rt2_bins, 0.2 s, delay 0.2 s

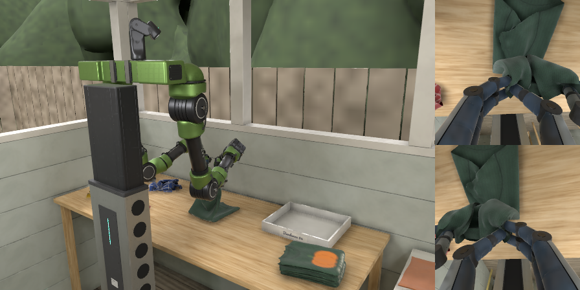R 455 -37 984, -20 10 -97, -3 -99 -10, 0, tips 0 -10 144, 12 3 147, -12 2 146. L 455 83 983, -21 -10 -97, 2 -100 10, 0, tips 0 12 145, 12 -3 147, -12 -3 147. Base. Camera -896 -1204 1659, 73 63 -25, 65 -76 -2

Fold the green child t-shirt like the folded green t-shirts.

0 146 128 116 128 131 128 254 128 128 128 128 128 128 128 128 128 146 128 117 128 129 128 255 128 128 128 128 128 128 128 128 128 128 128 128
